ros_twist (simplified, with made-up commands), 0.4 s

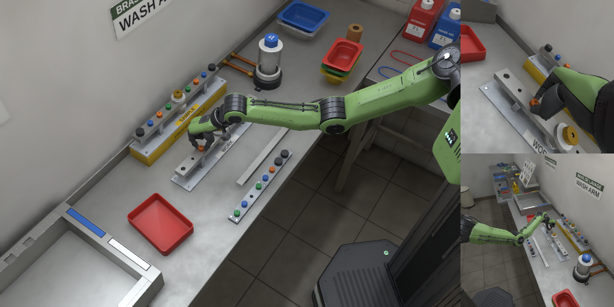R 690 -336 77, 1 0 -100, 90 -43 1, 5, tips 15 32 124, 16 58 125, 6 45 63, -10 43 55. Base. Camera 736 567 1183, -10 -61 -79, -99 14 1

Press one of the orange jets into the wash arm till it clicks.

twist: {linear: {x: 0.002, y: -0.001, z: 0.021}, angular: {x: -0.01, y: 0.01, z: -0.01}}
gripper: {position: 0.000}
thumb: {thumb_x: 0.000, thumb_y: 0.000, thumb_z: 0.000}
index: {index_x: 0.000, index_y: 0.000, index_z: 0.000}
middle: {middle_x: 0.000, middle_y: 0.000, middle_z: 0.000}
ring: {ring_x: 0.000, ring_y: 0.000, ring_z: 0.000}
cmd_vel: {linear: {x: 0.000, y: 0.000}, angular: {z: 0.000}}
